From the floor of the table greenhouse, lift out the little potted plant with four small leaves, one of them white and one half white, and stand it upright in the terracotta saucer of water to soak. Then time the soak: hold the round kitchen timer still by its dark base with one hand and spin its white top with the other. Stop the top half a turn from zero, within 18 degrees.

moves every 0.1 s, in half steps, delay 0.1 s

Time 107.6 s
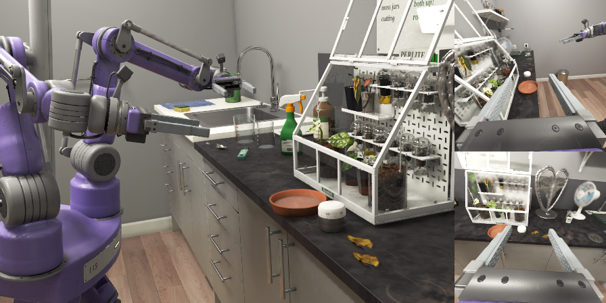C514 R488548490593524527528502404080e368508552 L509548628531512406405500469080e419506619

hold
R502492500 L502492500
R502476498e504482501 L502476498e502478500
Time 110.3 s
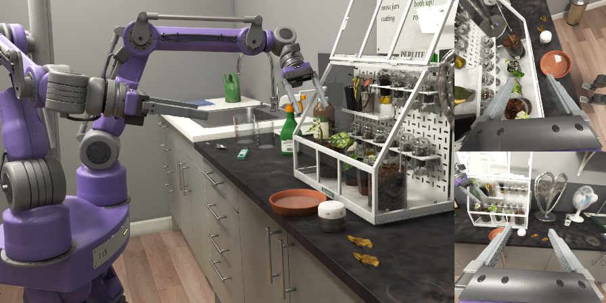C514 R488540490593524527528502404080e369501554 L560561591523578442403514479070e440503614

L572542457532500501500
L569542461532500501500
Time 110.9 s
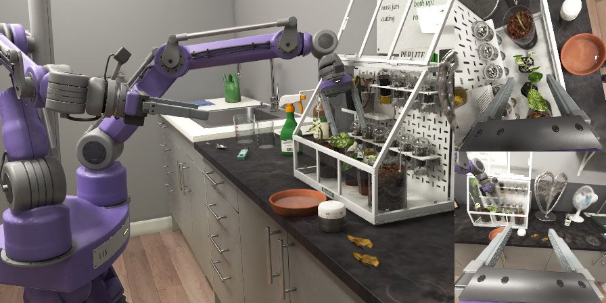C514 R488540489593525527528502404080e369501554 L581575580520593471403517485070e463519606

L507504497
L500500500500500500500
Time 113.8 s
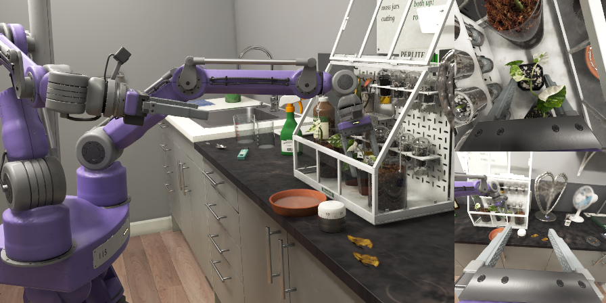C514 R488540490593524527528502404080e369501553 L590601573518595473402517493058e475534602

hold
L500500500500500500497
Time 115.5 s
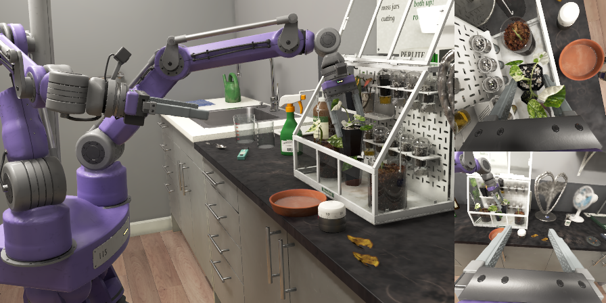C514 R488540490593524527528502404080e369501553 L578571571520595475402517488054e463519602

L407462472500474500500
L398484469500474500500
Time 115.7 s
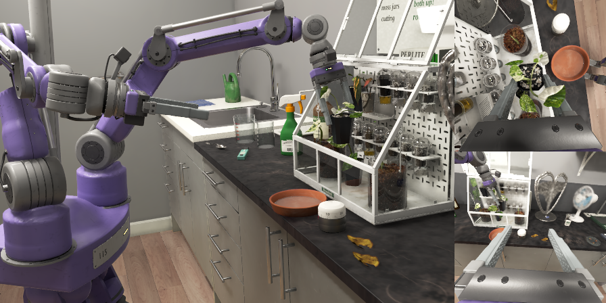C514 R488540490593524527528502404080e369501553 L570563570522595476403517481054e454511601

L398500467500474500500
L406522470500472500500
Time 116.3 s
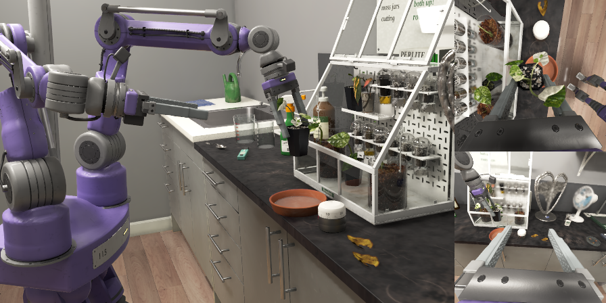C514 R488540490593524527528502404080e369501553 L541571561529595484414518451054e426497603

L498588500500480500500
L502568502500484500500
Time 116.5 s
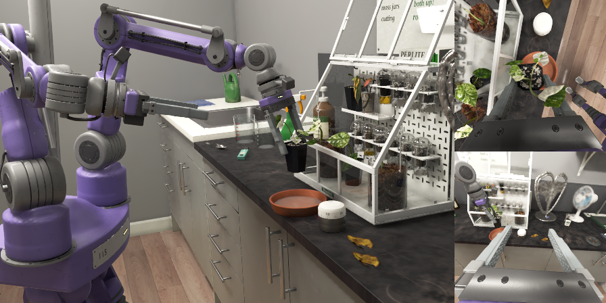C514 R488540490593524527528502404080e369501553 L540581560530594487419518444054e426498603

L502546502500490502500
L500522500
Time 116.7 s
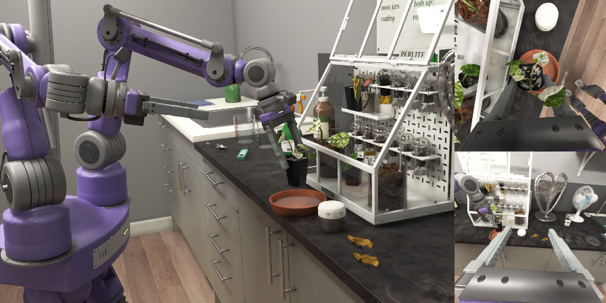C514 R488540490593524527528502404080e369501553 L540589560531594488423518439054e429498602

L500506500
L498500500500500500500
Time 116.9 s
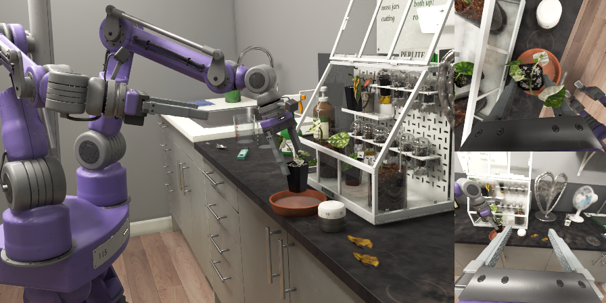C514 R488540490593524527528502404080e369501553 L540592560530595489424517437054e430499601

hold
L500500500
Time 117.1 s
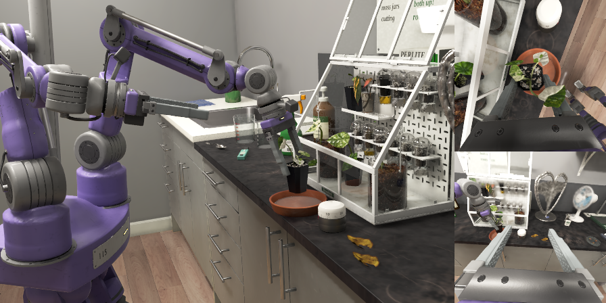C514 R488540490593524527528502404080e369501553 L540592560530595489424517437054e430499601

L500514500
L500530500
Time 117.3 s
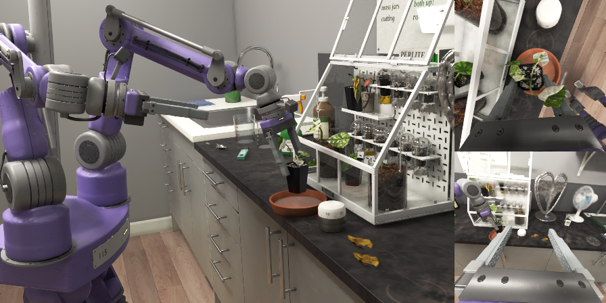C514 R488540490593524527528502404080e369501553 L540593560530595489424517437054e430499601

L500536500
L500536500
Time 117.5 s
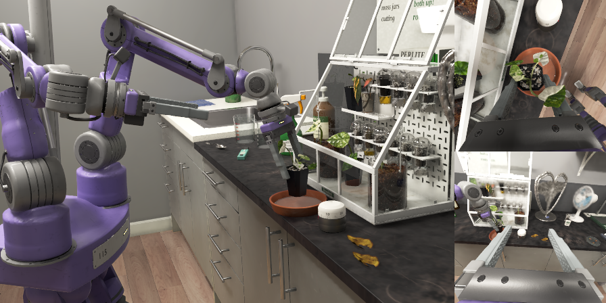C514 R488540490593524527528502404080e369501553 L540596560530595489424517437054e431499601

L500528500
L500520500
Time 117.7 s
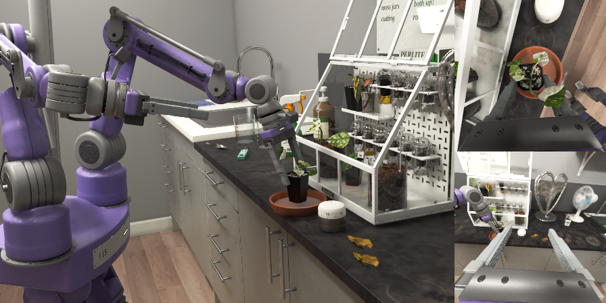C514 R488540490593524527528502404080e369501553 L540600560530595489424517437054e433500600

hold
hold
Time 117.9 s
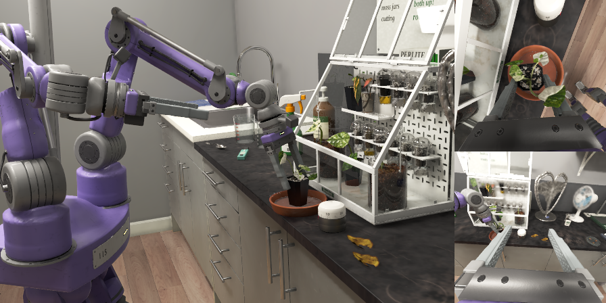C514 R488540490593524527528502404080e369501553 L540602560530595489424517437054e434500600

hold
L500500500500500500525
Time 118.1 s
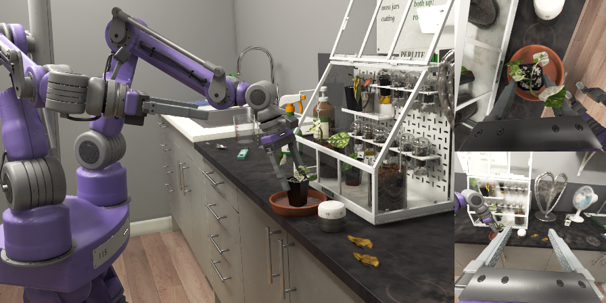C514 R488540490593524527528502404080e369501553 L540602560530595489424517437055e434500600

hold
hold
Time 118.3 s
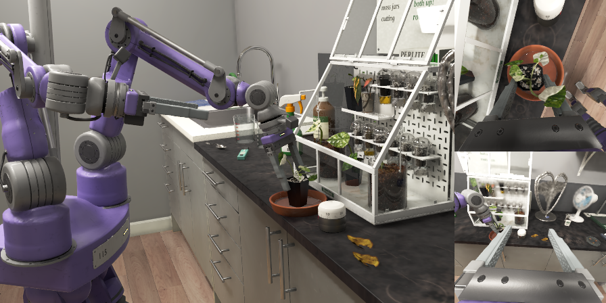C514 R488540490593524527528502404080e369501553 L540602560530595489424517437054e434500600

hold
hold
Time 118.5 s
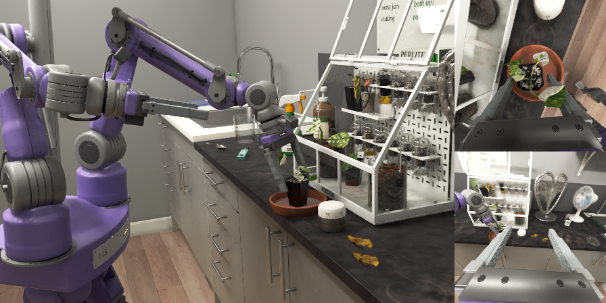C514 R488540490593524527528502404080e369501553 L540602560530595489424517437073e434500600

hold
hold
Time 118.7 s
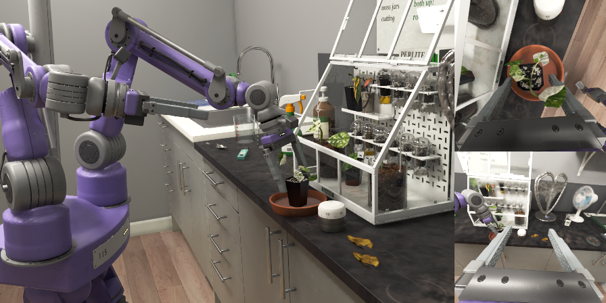C514 R488540490593524527528502404080e369501553 L540602560530595489424517437079e434500600

R509510506 L492486501
R521524510500498500500 L484466499
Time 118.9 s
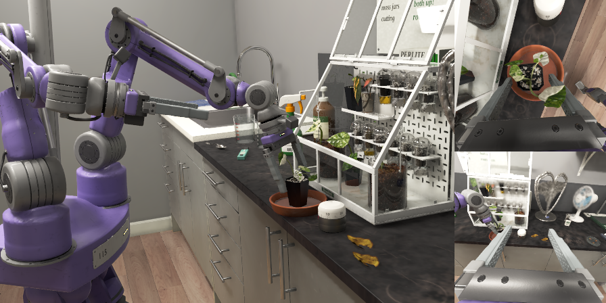C514 R488540490593524527528502404080e369501553 L540602560530595489424517437079e434500600

R535544518500496502500 L476442500
R549558522500496502500 L470426497
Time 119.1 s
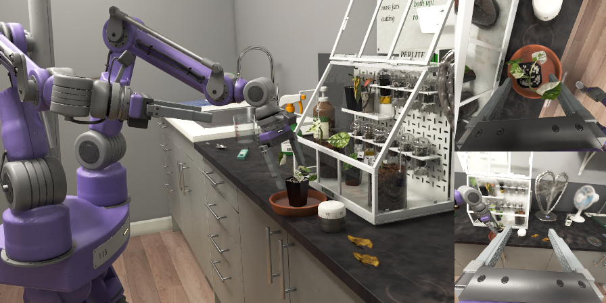C514 R490542491593524528528502404080e369500551 L538599560530595489424517437079e431499601

R558568528498496502500 L472420487503500507500
R562574529498494502500 L482424475506498513500
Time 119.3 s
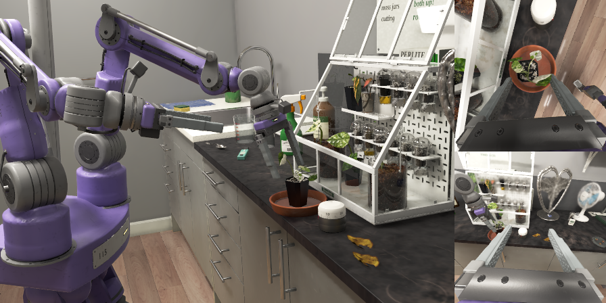C514 R494547492592525529530502404080e371498545 L536593560530595489424517437079e426497603

R566578529499494504500 L513452445505498517500
R566578529499494504500 L544484418505498517500
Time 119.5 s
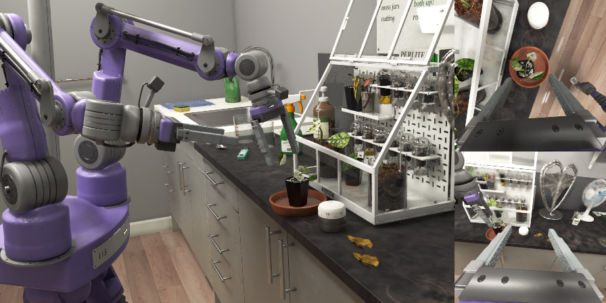C514 R502556497592525531532501405080e376495537 L533582558526596491424515437079e424497603

R566578529497494504500 L560506409505498517500
R564576529497494504500 L562518411506500515500
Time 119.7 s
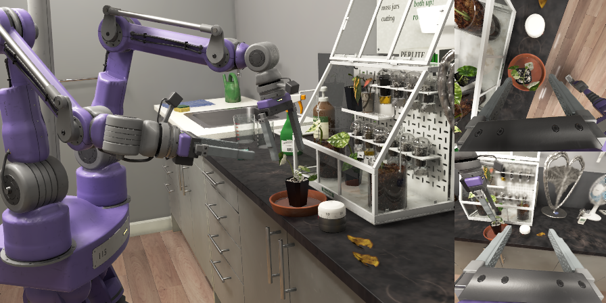C514 R508563499591526533533501406080e385494528 L535580552521597493423512437079e433500598

R564576531499494504500 L554530418506500515500
R563576533500494502500 L549540427504498515500
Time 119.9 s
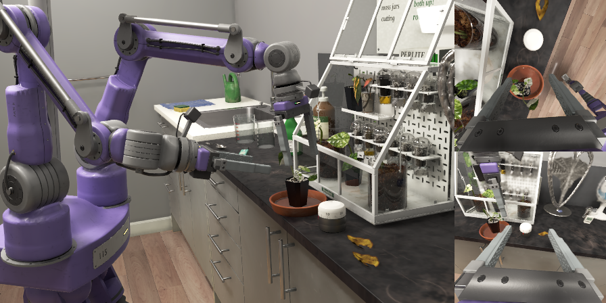C514 R515571502590527534536501407080e395494521 L542581542515599495423508437079e444507591

R564576531498494502500 L541552438504498513500
R562574529497494504500 L535558449504500511500
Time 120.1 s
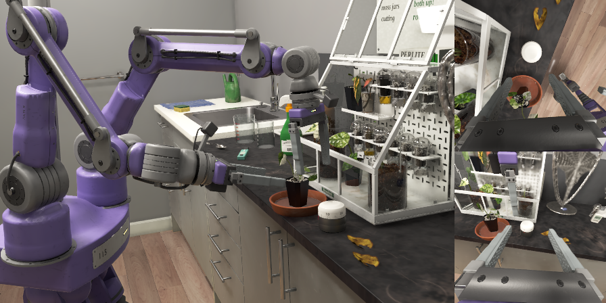C514 R524582507589528537538501408080e407497516 L549586531507600498423504437079e454516584

R560572530497494504500 L524550464503500509500
R558570530498494502500 L514536476501500506500
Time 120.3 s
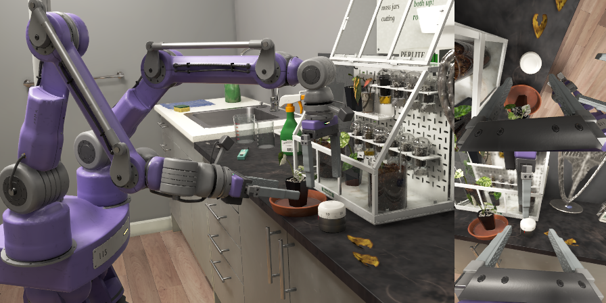C514 R531590510588529539540500408080e418501512 L553592525503600500423502437079e461526578

R552564527500496502500 L506518489
R547558522500496502500
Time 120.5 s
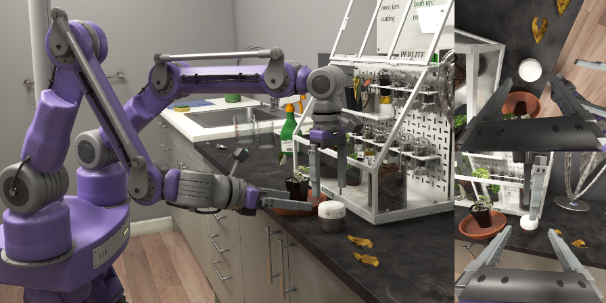C514 R537598513587530540542500409080e428506509 L555596523500600500423500436079e465532575

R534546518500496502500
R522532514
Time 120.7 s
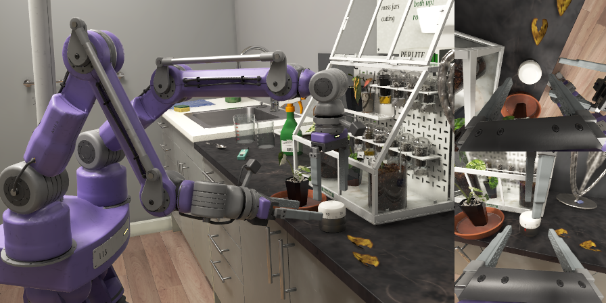C514 R542603515586530541543500410080e436511508 L555597522500600500423500437079e465533575

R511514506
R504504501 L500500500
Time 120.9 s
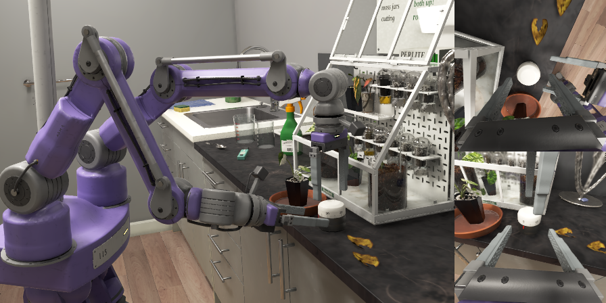C514 R545608517585530542544500410080e440514508 L555597522500600500423500437079e465533575

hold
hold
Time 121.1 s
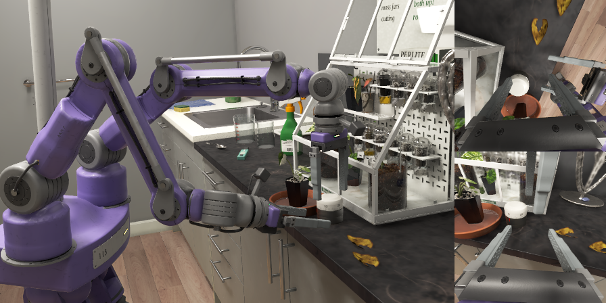C514 R546609518585531542544500410080e440514508 L555597522500600500423500437079e465533575

L502500512
L503502529
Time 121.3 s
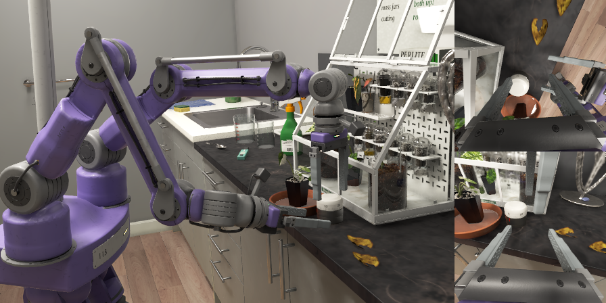C514 R546609518585531542544500410080e440514508 L555597522500600500423500437079e465533575

L505506545
L505506554
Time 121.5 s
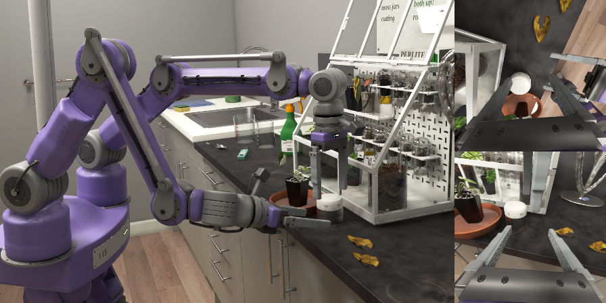C514 R546609517585531542544500410080e440514508 L555597525500600500423500436079e465531577

L504504549
L502504535
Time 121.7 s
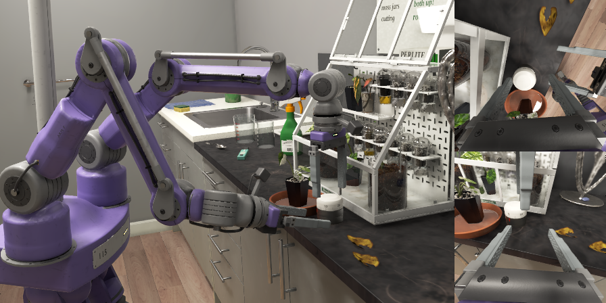C514 R546609518585531542544500410080e440514508 L556598531500600500423500436079e464528579

L501502516
L501500504
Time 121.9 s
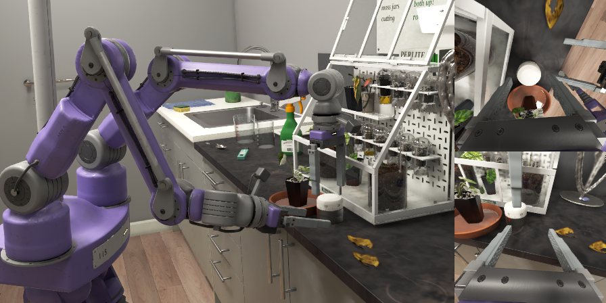C514 R546609518585531542544500410080e440514508 L556598535500600500423500437079e463526581

hold
hold
